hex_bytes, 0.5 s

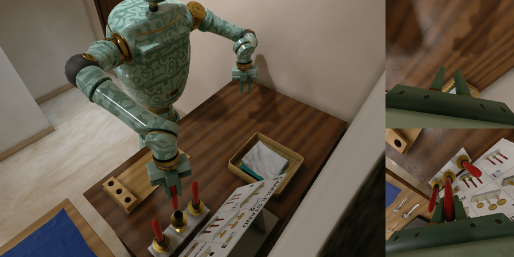R -70 637 355, 7 98 -19, 95 0 32, 20. L 238 718 942, 15 98 -13, 95 -18 -25, 24. Base. Camera 897, -2 72 69, 100 2 0

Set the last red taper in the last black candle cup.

7948528A27F6800808E0F800800800800800800C77800800800
